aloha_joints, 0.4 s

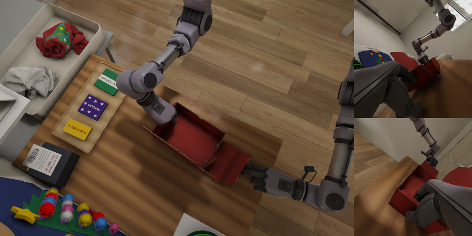R joints 9 -9 95 31 -101 -81, 430 -110 40, 1 3 -100, 2 100 3, 5, tips 16 37 124, 21 57 125, 5 56 124, -12 43 54, -28 40 50. L joints 14 25 61 106 -87 -102, 453 241 36, 16 -67 -72, -17 70 -69, 50, tips 15 -15 124, 24 -80 125, 5 -79 125, -11 -40 66, -27 -37 59. Torso joints 630. Base. Camera 656 105 890, -27 -20 -94, -53 85 -3
[0.251, 0.434, 1.061, 1.848, -1.515, -1.775, 0.52, 0.015, -0.015, 0.124, 0.024, -0.080, 0.125, 0.005, -0.079, 0.125, -0.011, -0.040, 0.066, -0.027, -0.037, 0.059, 0.162, -0.150, 1.665, 0.533, -1.756, -1.408, 0.05, 0.016, 0.037, 0.124, 0.021, 0.057, 0.125, 0.005, 0.056, 0.124, -0.012, 0.043, 0.054, -0.028, 0.040, 0.050, 0.630, 0.000, 0.000, 0.000]

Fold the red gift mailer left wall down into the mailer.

[0.221, 0.350, 1.196, 1.799, -1.518, -1.696, 0.55, 0.015, -0.013, 0.124, 0.024, -0.080, 0.125, 0.005, -0.080, 0.125, -0.012, -0.041, 0.065, -0.028, -0.037, 0.059, 0.162, -0.146, 1.650, 0.536, -1.750, -1.407, 0.00, 0.016, 0.047, 0.120, 0.021, 0.054, 0.124, 0.005, 0.053, 0.123, -0.012, 0.043, 0.056, -0.028, 0.040, 0.051, 0.630, 0.000, 0.000, 0.000]
